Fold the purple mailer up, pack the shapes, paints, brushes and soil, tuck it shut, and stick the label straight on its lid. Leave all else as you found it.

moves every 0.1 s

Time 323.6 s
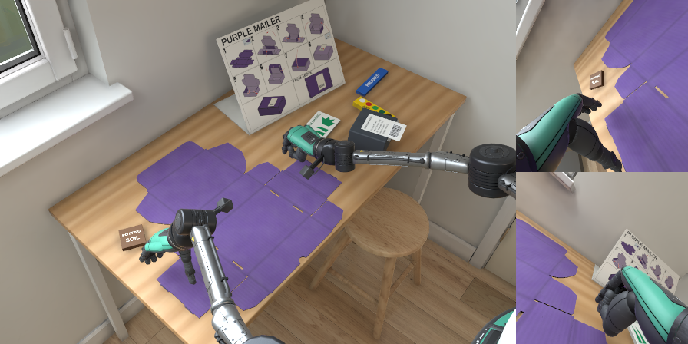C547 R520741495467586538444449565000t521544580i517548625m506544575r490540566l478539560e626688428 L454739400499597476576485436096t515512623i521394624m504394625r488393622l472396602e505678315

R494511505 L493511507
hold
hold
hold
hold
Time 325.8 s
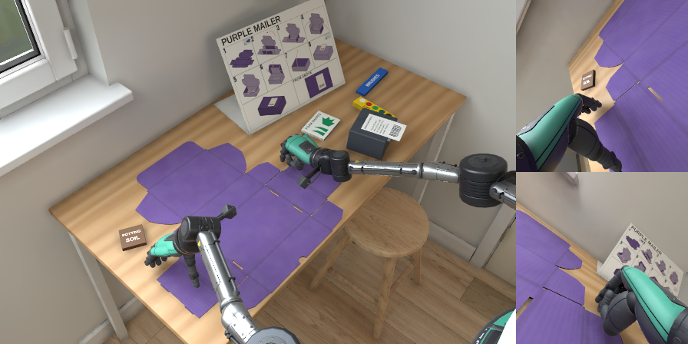C547 R519749495466586539444448565000t521544580i517548625m506544575r490540566l478539559e622692425 L456746402498597477576486436096t515512623i521394624m504394625r488393622l472396602e509681320

R501498500
hold
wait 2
R500501500 L500501499
R500504500 L500504499
R500507499 L500506500
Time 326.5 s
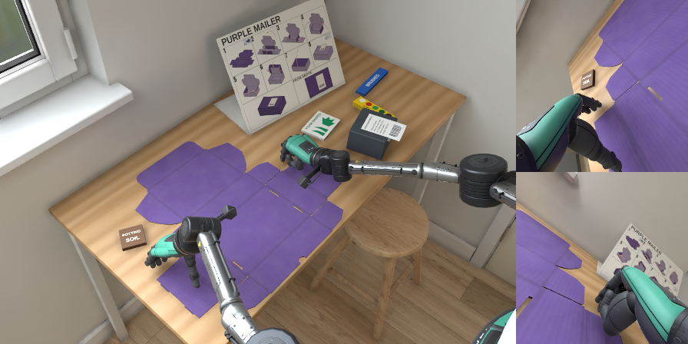C547 R519749495466586539444448565000t521544580i517548625m506544575r490540566l478539559e622693425 L456747402498597477576486436096t515512623i521394624m504394625r488393622l472396602e509682320

R500507499 L500507500
R500506500 L500506500
R501506500 L500506500
R501506500
hold
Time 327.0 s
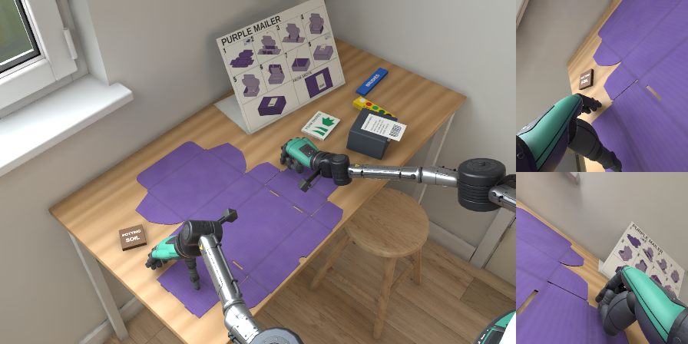C547 R520751494466585539445448565000t521544580i517550625m506544575r490540566l478539559e621694424 L456749402497597478576488436096t515512623i521394624m504394625r488393622l472396602e510683320

Ri500498499 L500504499
R500504501
Ri500497499 Lm501499501
Ri501495498
Ri501494498
R503504499i501497499 L503503497
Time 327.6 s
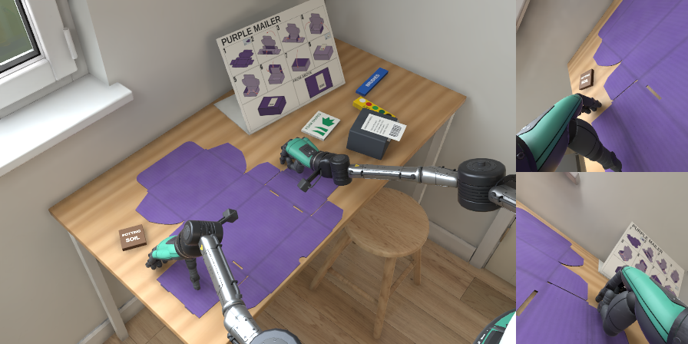C547 R520751495466585540445448565000t521544580i517549625m506544575r490540566l478539559e621694424 L456749402497597478576488436096t515512623i521394624m504394625r488393622l472396602e509683320

R508503494i500499500 L508503491498499498500m501498500
R514503489i500497499 L514503486497499498500
R518502485499500499500 L519502481m501503501
R520501482i501494498 L523502479m501505501
R521502481 L523503478m501506501
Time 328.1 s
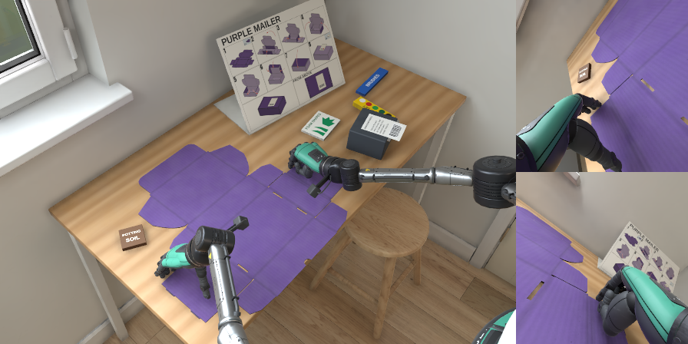C547 R525751490467586539444448565000t521544580i517551626m506544575r490540566l478539559e632695426 L462749397497597477576487437096t515512623i521393624m504389625r488393622l472396602e503684308

R521502481i501495498 L523503478498499498500m501506501
R521502481500499499500e526496503 L524503478m501506501e492500476
R521503481e525494502 L524503479i500501501
R521503481i500498499 L524503479499499498500
R521503481499499500500 L524503478i500502501
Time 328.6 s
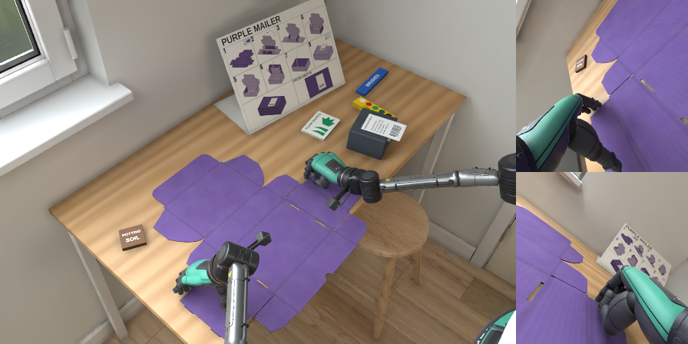C547 R537751479467586539444448565000t521544580i517550625m506544575r490540566l478539559e646693427 L475749385497597477577487438096t515512623i521394624m505394625r488393622l472396602e499685295

R521503481 L523503478m500504501
R515498487i501492497 L517499484498499498500
R504490496i502491497 L505491495m499504501
R495482504i500498499 L496482503m499501501
R493475506i500501501 L494475506i500499500m499497500
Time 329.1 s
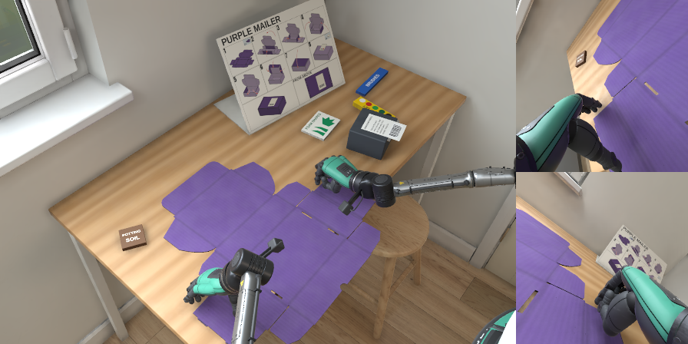C547 R542748474466586538443449564000t521544580i518544623m506544575r490540566l478539559e652691428 L480745380499597476578486438096t515512623i521395625m504397626r488393622l472396602e497684290

R496479504i499503502 L496479504
R499489501i500502501 L498489501m500497499
hold
L500500500
hold
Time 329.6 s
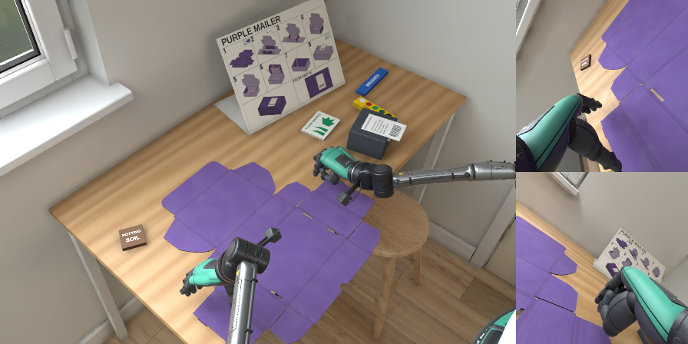C547 R541742476466586538443449565000t521544580i518546624m506544575r490540566l478539559e652689428 L479739381499597475578485439096t515512623i521396625m504394625r488393622l472396602e497682291

B500503499
B500512494
B501525487
B501538481
B502548476
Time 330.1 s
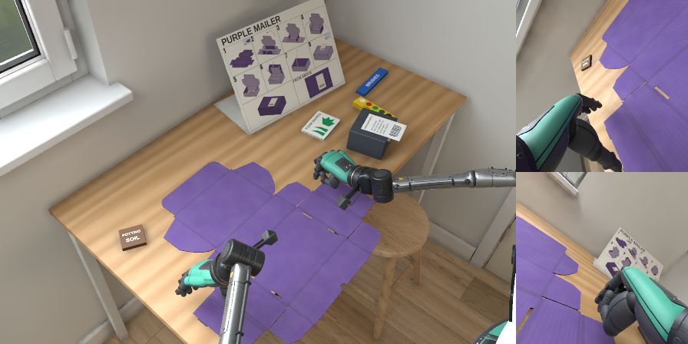C547 R540742472467586539446449567000t521544580i518546624m506544575r490540566l478539559e650689420 L476739379498597475575485436096t515512623i521396625m504394625r488393622l472396602e490682288

B502555472
B502560470
B502561469
B503560469
B503555472
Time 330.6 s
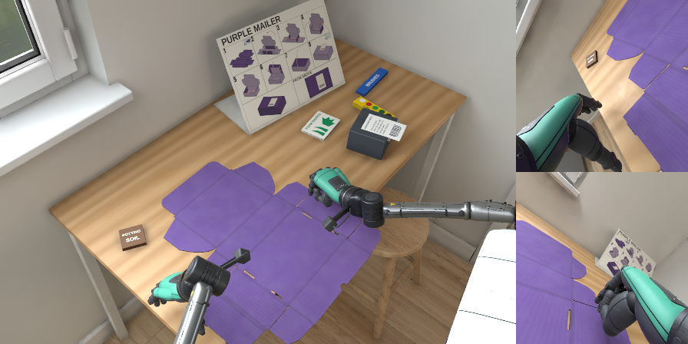C547 R536742457472586543453449572000t521544580i518546624m506544575r490540566l478539559e639689394 L461739371496597476568485428096t515512623i521396625m504394625r488393622l472396602e466682280

B502547476
B501537482
B500525488
R502500501 B500511494
hold
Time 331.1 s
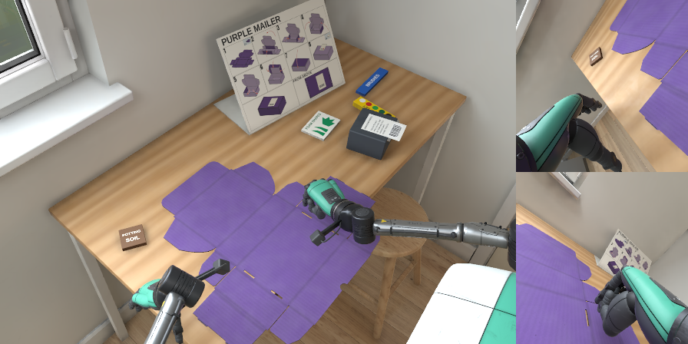C547 R532742449475586545457449574000t521544580i518546624m506544575r490540566l478539559e632689381 L453740368495597476564485424096t515512623i521396625m504394625r488393622l472396602e453682277

hold
hold
hold
hold
hold
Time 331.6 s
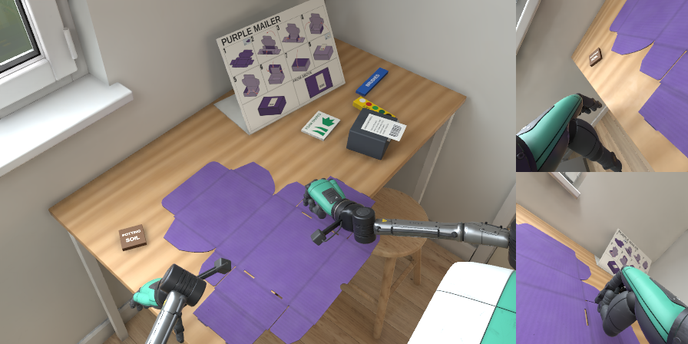C547 R532742449475586544457449575000t521544580i518546624m506544575r490540566l478539559e632689381 L453739369495597476564485424096t515512623i521396625m504394625r488393622l472396602e453682277

hold
R504499494501498501500 L501496506503495495500
R507498488502496501500 L501493511506490489500
R509499486502496501500 L501492513507488487500
R508499486502496502500 L502493514507488487500
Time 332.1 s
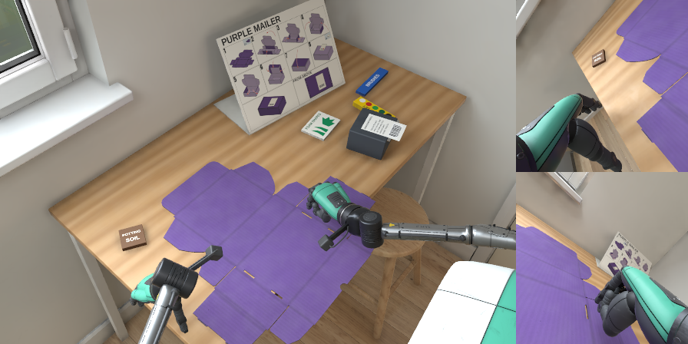C547 R535742445472585545455447572000t521544580i518546624m506544575r490540566l478539559e637688379 L454737373509598483570481431096t515512623i521396625m504394625r488393622l472396602e453683278

R508499486501495502500 L501493514507488487500
R508499486501495502500 L501493514507488487500
R508499485502495502500 L502493513507488487500
R508499485502495502500 L502493513508488486500
R509498486502496502500 L501493513508488487500
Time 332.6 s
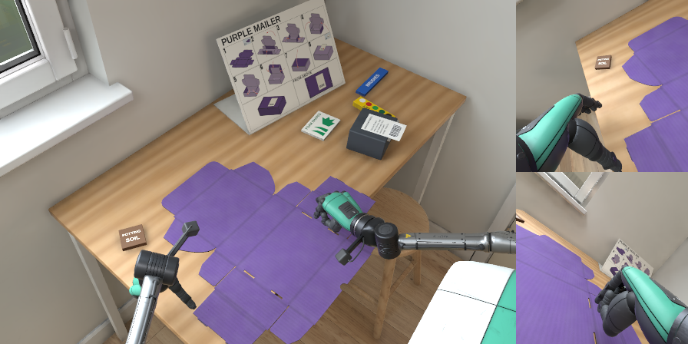C547 R538741438466582545451443566000t521544580i518546624m506544575r490540566l478539559e645686376 L456734380533595498577472443096t515512623i521396625m504394625r488393622l472396602e455685280

R508499486502496501500 L501493513507488487500
R508499486502495501500 L502493513507488487500
R508499486502495502500 L503493513507488487500
R509499486502496502500 L502494512507488487500
R508499485502496502500 L502494512507488487500e501503500
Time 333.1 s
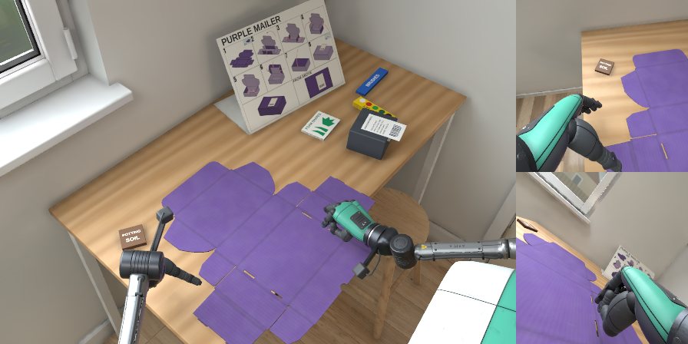C547 R543741430459579545448439560000t521544580i518546624m506544575r490540566l478539559e651684372 L458730389554581521580457458096t515512623i521396625m504394625r488393622l472396602e456688281

R508498486502495502500 L502494513507488487500
R508499486501495501500 L503494513508488487500
R508499486501495501500 L504495513508488487500
R508499486502495502500 L503495512507488487500
R508499486502496502500 L503494512507488487500
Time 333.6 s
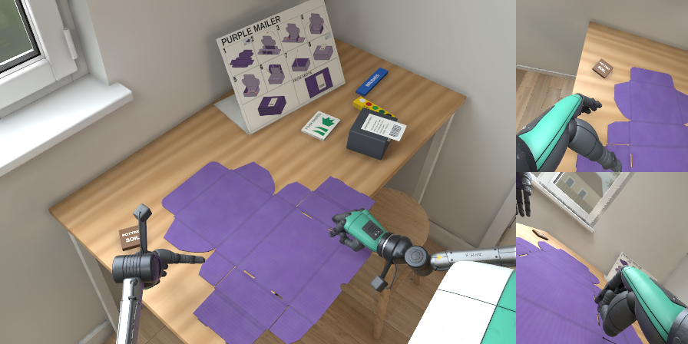C547 R547740423453577544445436553000t521544580i518546624m506544575r490540566l478539559e656680369 L460727396565562544576443469096t515512623i521396625m504393625r488393622l472396602e458691281

R508499486502496502500 L502496512507488487500
R506500485501496501500 L501497512508488486500
R504502484501497501500 L500500510508488486500
R502503483 L499502509508489487500
R501505482 L497505508508489487500
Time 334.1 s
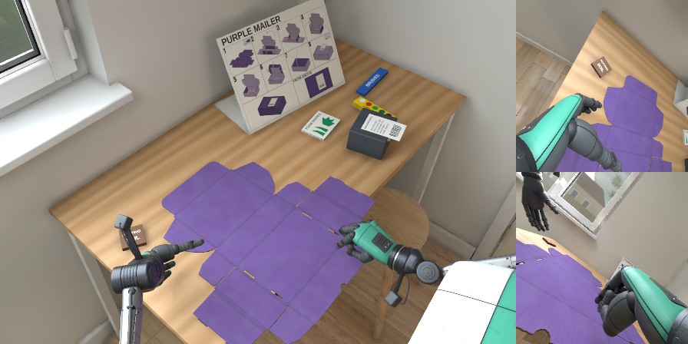C547 R550740415449574543443433548000t521544580i518546624m506544575r490540566l478539559e659677367 L461725403566541563567430475096t515512623i521396625m504393625r488393622l472396602e460697281

R500505482500499500500 L495507507509489487500
R499506481 L494508506509489486500
R499506481 L495508506509489486500e506512495
R498506481 L495508506509489487500
R498506481 L495508507509489487500
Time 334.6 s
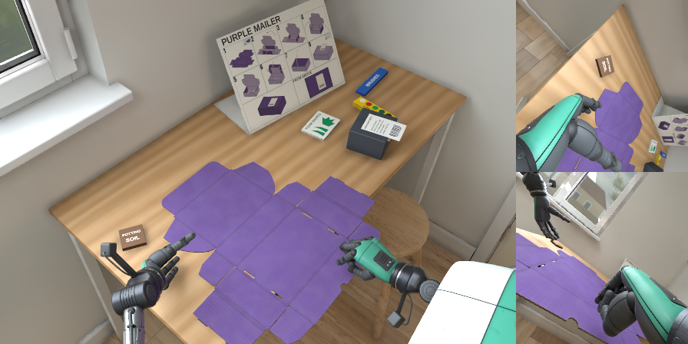C547 R550743405449574543443433548000t521544580i518546624m506544575r490540566l478539559e660678366 L458728407557511581552418475096t515512623i521396625m504393625r488393622l472396602e464704278

R498506481 L496509507509490487500
R499506481 L495508507509490487500
R499506482 L496507506508490487500
R499503489 L497504503505493492500
L499502501
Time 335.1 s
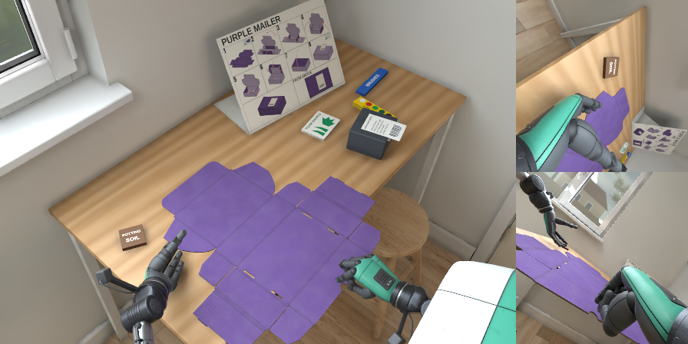C547 R549746396449574543443433548000t521544580i518546624m506544575r490540566l478539559e659681366 L455731411542488590537412471096t515512623i521396625m504393625r488393622l472396602e469710279

hold
L500500500500500500500
R500501500
R499508501 L500500501
R498515502e493509504 L500501502
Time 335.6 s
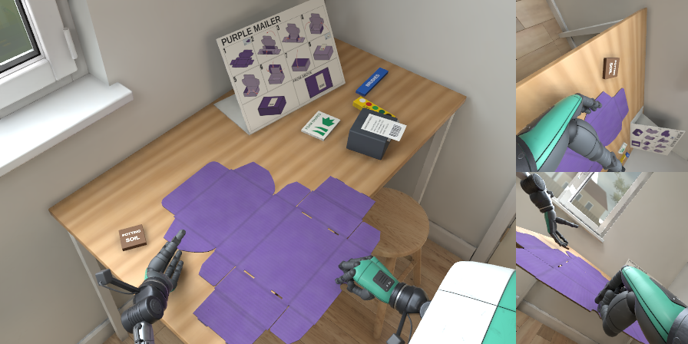C547 R549749396449575543443433548000t521544580i518546624m506544575r490540566l478539559e659682366 L455731411542488590537412470096t515512623i521396625m504393625r488393622l472396602e469710279

R497518502 L499501502
R496518503 L498502502
R496519502 L498501502
R497517502i499502501 L501501504
R498510502 L510500514
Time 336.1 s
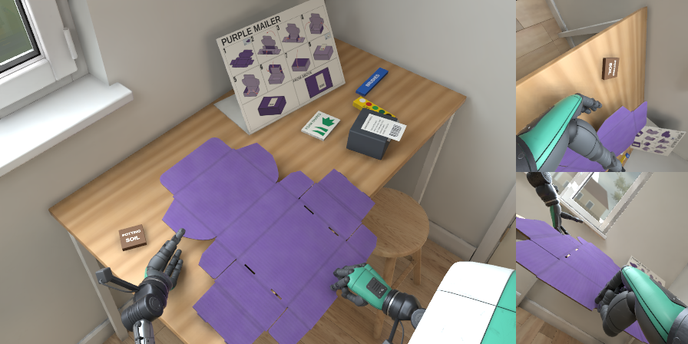C547 R547758397449574543443433548000t521544580i517546624m506544575r490540566l478539559e655688367 L455732413542488590537412471096t515512623i521396625m504393625r488393622l472396602e470710281

R499504501i499503501 L520500526
Ri499503501 L526500532
R500499500 L525500530
R500491500 L516500519
R499481501
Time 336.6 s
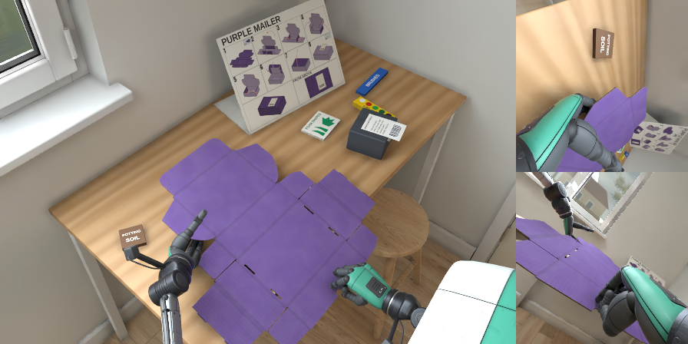C547 R547756397449575543443433548000t521544580i517549625m506544575r490540566l478539559e655688367 L466732426542488590537412470096t515512623i521396625m504393625r488393622l472396602e477707293

R494476504
R488476509i500499500
R478481516 Li500498499
R469486522
R463491525 Li500497499
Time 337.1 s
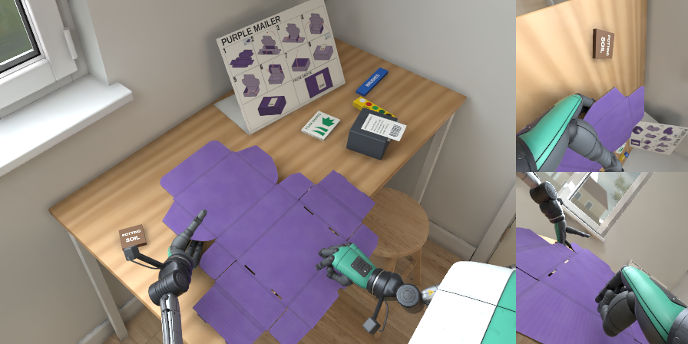C547 R538747404449574542443433548000t521544580i517548625m506544575r490540566l478539559e652688370 L466732426542488590537412471096t515512623i521397625m504393625r488393622l472396602e477707294

R462494526
R466501523e471516511 Li501495498
R473507519
R482512513
R490516507 Li500498499
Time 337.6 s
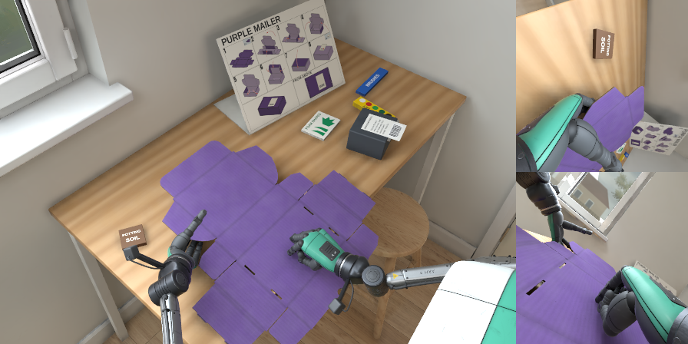C547 R522748415448574542443433548000t521544580i517548625m506544575r490540566l478539559e639696374 L466732426542488590537412471096t515512623i521395624m504393625r488393622l472396602e478707294

R496516503
R499517501i500499500 Li500497499
R500515501i500499500
R500512501i500498499
hold
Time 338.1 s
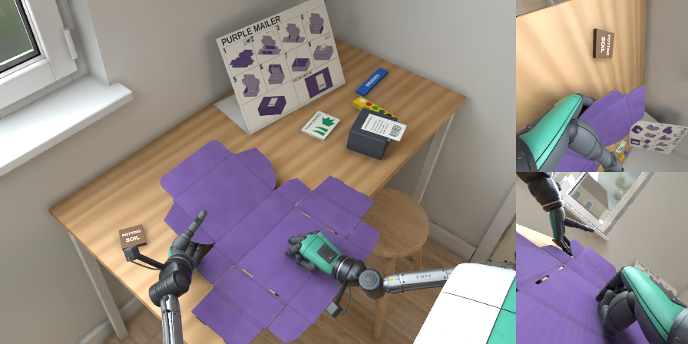C547 R521751415448573543444432547000t521544580i517551625m506544575r490540566l478539559e637699373 L466732426542487590537412470096t515512623i521391623m504393625r488393622l472396602e478707294

Li500501500
L500500501501500501500i500502501
Ri501496499 L503496498504503506500i500503501
L507492495507506511500
Ri501495499 L509490493509507514500i500503501e494507486
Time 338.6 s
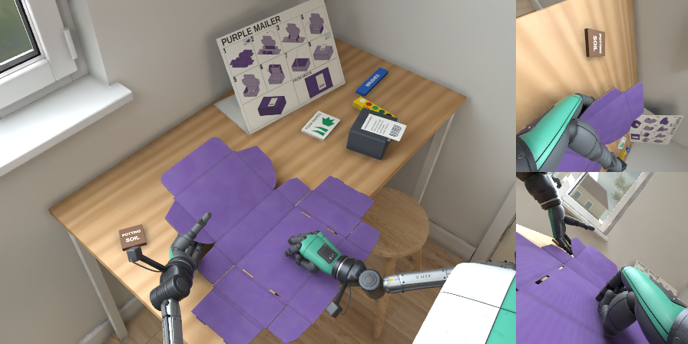C547 R521751415448573543444432547000t521544580i517551625m506544575r490540566l478539559e637699373 L468730424548486586544419462096t515512623i521392623m504393625r488393622l472396602e477709291

L510489492509508515500i500503501
Ri501494498 L512489491509508515500
Ri501494498 L514488491508507515500i500504502
L516487490508507516500
Ri501494498 L516487490508507516500i500505502
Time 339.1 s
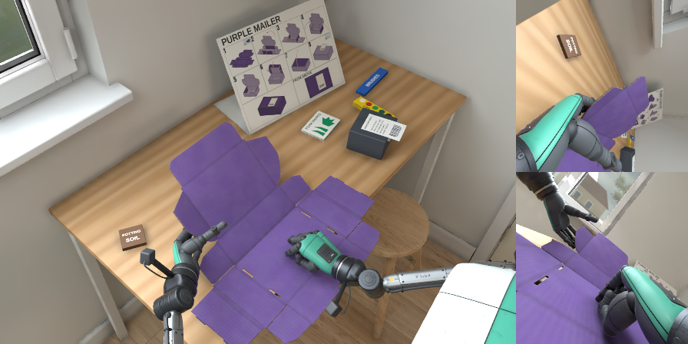C547 R520751416448573543444432547000t521544580i517549625m506544575r490540566l478539559e637699373 L475723417563489577559442444096t515512623i521394624m504393625r488393622l472396602e474712283

L517489489507507516500
L518491489506507517500i500503501
L519492488506506517500
Ri501494498 L520493488506506517500
L520495487506505517500
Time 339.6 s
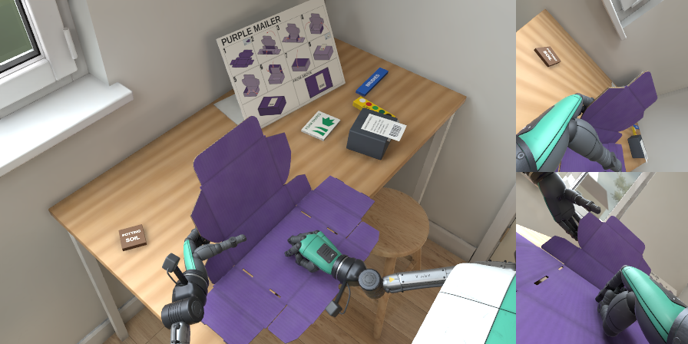C547 R520751416448573543444432547000t521544580i517549625m506544575r490540566l478539559e637699373 L485718410572501569566469432096t515512623i521395624m504393625r488393622l472396602e472714276

Ri501493498 L520497487506504518500
L520498486505504518500
L520500486505503518500
L520502486506502518500
Ri501492497 L520505486507502517500
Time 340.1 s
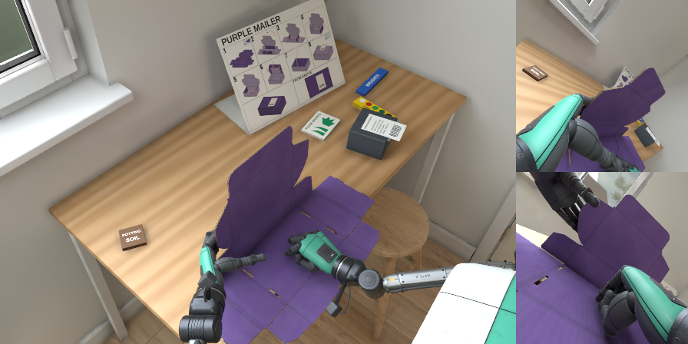C547 R520751416448573543444432547000t521544580i517549625m506544575r490540566l478539559e637699373 L495718401572518567569499427096t515512623i521395624m504393625r488393622l472396602e473718268

L520507486507501517500i501501500
L519509486508501517500
L519511487509500516500
Ri501491497 L518514488510500515500
L518516487511500514500i500502501
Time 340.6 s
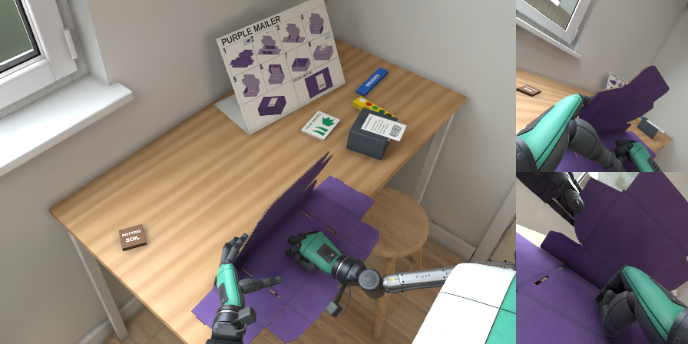C547 R520751416448573543444432547000t521544580i517549625m506544575r490540566l478539559e637699373 L503723394566526571565528429096t515512623i521395624m504393625r488393622l472396602e480725259

L519517486510501512500
L523520483507501508500i500501500
L524520482503500504500i500501500
L517514488501500501500i500501500
Li500499500
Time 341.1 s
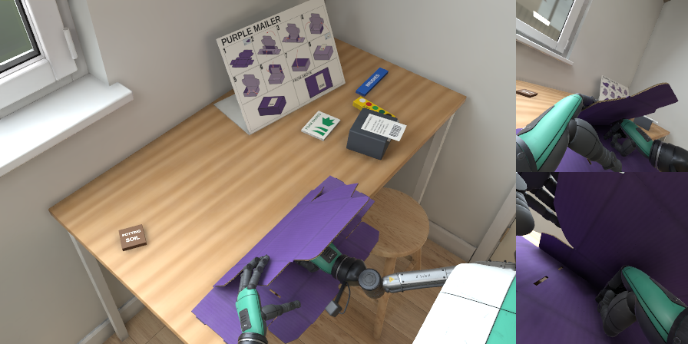C547 R520751416448573543444432547000t521544580i517548624m506544575r490540566l478539559e637699373 L514731385562527573560544433096t515512623i521396624m504393625r487392621l471395602e488730251

Ri501493497
Li500499500
Ri501494498 L497499503499500499500r500502500
L483491508496500495500l501501501
L467483512492500491500r500502501
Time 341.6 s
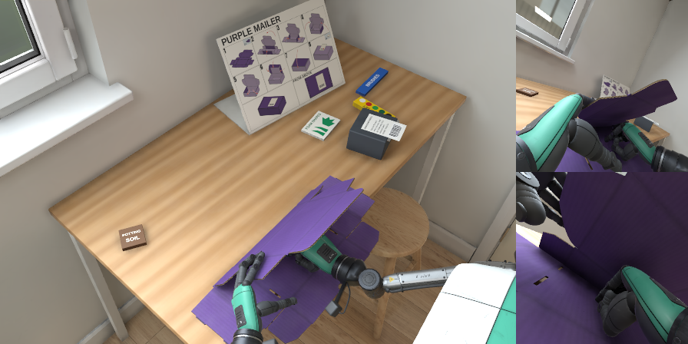C547 R520751416448573543444432547000t521544580i517548625m506544575r490540566l478539559e637699373 L510729387564526572562539432096t515512623i521395624m504393625r488393621l472396602e486729252

Ri501493497 L459481511489500492500
Ri501492497 L459483507487501494500r500500501
L463487499484501497500r500499500
L465491493482501501500e461464496
L469494489482502503500
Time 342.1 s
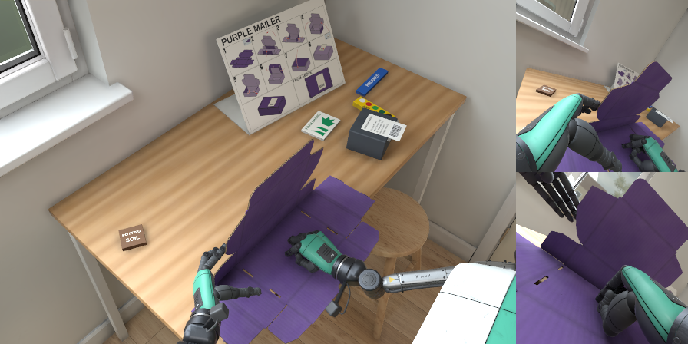C547 R520751416448573543444432547000t521544580i517549625m506544575r490540566l478539559e637699373 L490722386567541562562515423096t515512623i521394624m504393625r488393622l472396602e466714254

R500511501498500497500 L471495489483501504500
R500508502495499494500i501491497 L483498489486500507500
R500506504493499490500 L495502489489499511500
R500502505490499487500 L507505488493498514500
R500499505488498485500 L515507487496498516500
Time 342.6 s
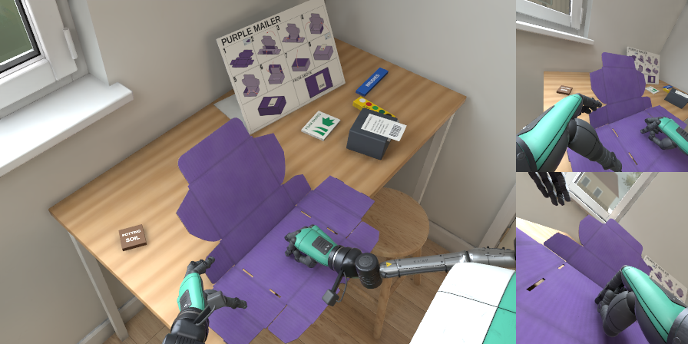C547 R520750417458584534434446553000t521544580i518545623m506544575r490540566l478539559e636694377 L485723379556564553562511422096t515512623i521394624m504393625r488393622l472396602e458705251

R501496505488498484500i501494498 L519507486497497517500
R501493505488498484500i501494498e487467518 L520506486497497517500
R500491505488497484500 L521506486497497517500e507508499
R499489505489496485500i500499500 L521507487498497516500
R499491503490494488500i500502501 L522507491498498515500
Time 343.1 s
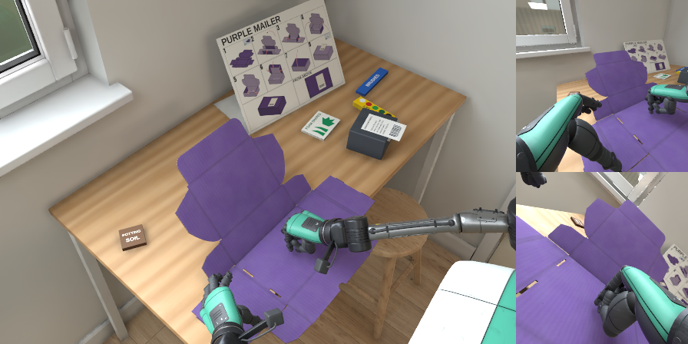C547 R521747419482597514421477556000t521543581i518542622m506544575r490540566l478539559e629679385 L495727372531579553561526425096t515512623i521395624m504393625r488393622l472396602e462711249

R500495503492491490500 L523507495498498514500
R500497504495487494500i499504501 L525505500500499513500
R501499504497484497500i499503501 L527504503500500512500
R501500504498482499500 L528504506500500511500
R501500505498481499500 L528503507501499511500
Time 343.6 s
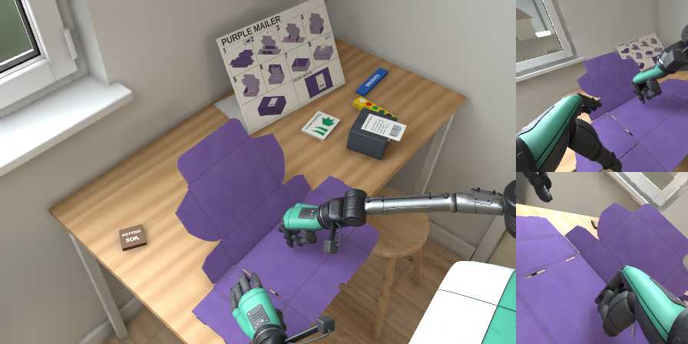C547 R521746420488599504408487537000t521543580i518545624m506544575r490540566l478539559e625670387 L507729373513584553555538426096t515512623i521395624m504393625r488393622l472396602e470718257

R501501505498481500500 L528504507501499511500e516511522
R501501504499480500500i500502501 L528504507501500511500
R501502504499480500500 L528504507500500511500
R501501504498480500500 L529503507500500510500
R501501504498481500500 L528503507501500510500
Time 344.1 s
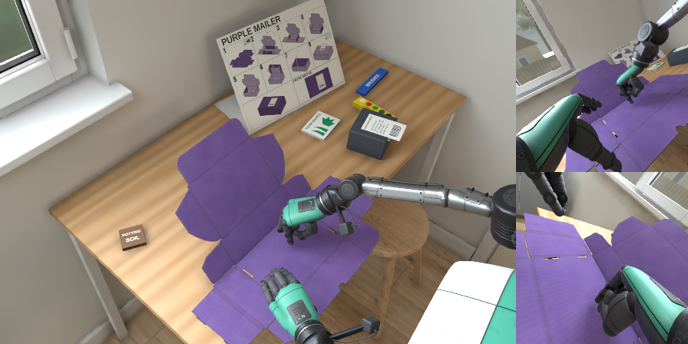C547 R522747423488599496401488500000t521544580i518548625m506544575r490540566l478539559e621676388 L523731377494584554546550427096t515512623i521395624m504393625r488393622l472396602e480724268

R500500504499481501500 L528503506501500511500e518504520
R501501504499481500500 L528504506501500511500e519503521
R501501505499480500500 L528504507501500511500e521503521
R501501504499480500500 L528504507500500510500e522502520
R500501504499482500500 L526503506500499510500e521501518
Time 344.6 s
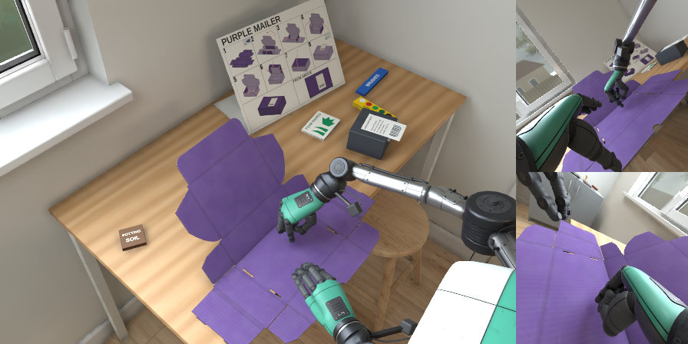C547 R522747425489599490406487469000t521544580i518548625m506544575r490540566l478539559e610681388 L535732380478581555537559428096t515512623i521395624m504393625r488393622l472396602e491726279

R500500503500489499500 L516502504
R500500501500496499500 L506501501501500502500
hold
hold
hold
Li499500500m500507500r500502500
